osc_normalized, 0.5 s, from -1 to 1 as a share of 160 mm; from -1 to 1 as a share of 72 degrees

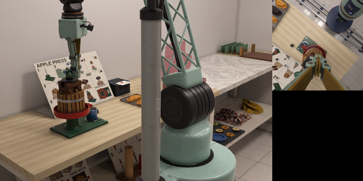R 625 27 282, 2 -1 -100, -57 82 -2, 0. Base. Camera -640 832 683, 70 -64 -31, -68 -73 -1

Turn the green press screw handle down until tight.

[0.399, 0.250, 0.003, 0.000, 0.000, 0.000, 1.00, 0.000, 0.000, 0.000]
